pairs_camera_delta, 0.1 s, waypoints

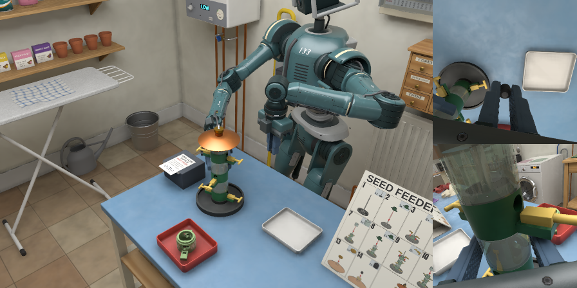R 10 70 1255, 11 68 -73, -99 7 -8, 57. L 178 15 1195, 2 83 55, 53 46 -72, 14. Base. Camera 1788, -2 -84 -54

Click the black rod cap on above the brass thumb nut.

R: position x=+0 y=+0 z=+0 rotation rx=-0.3 ry=-0.2 rz=-0.3 grip=-8 | L: position x=-12 y=-26 z=-17 rotation rx=-0.7 ry=-0.2 rz=+0.2 grip=-13 | base forward=+0 left=+0 turn_left=+0.0
